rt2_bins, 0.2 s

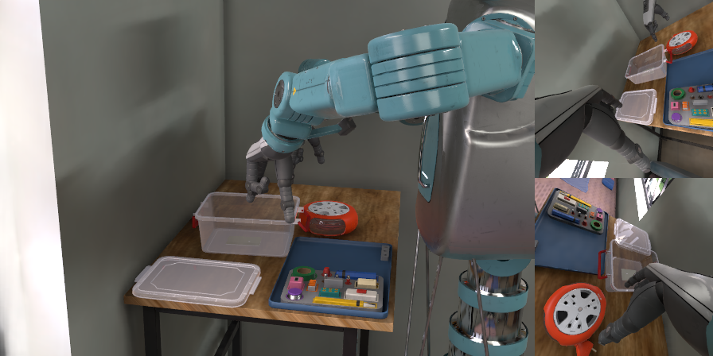R 402 -259 143, -16 -22 -96, 55 79 -27, 64, tips 15 -8 124, 15 99 125, 6 44 74. L 395 213 221, 0 0 -100, -71 71 0, 71, tips 15 12 123, 15 -104 124, 6 -44 74. Base. Camera 192 1244 598, 19 -94 -30, -98 -20 1

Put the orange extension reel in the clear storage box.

0 114 127 126 132 127 140 136 128 132 128 128 123 128 128 128 128 128 128 128 128 128 128 64 128 128 128 128 128 128 128 128 128 128 128 128
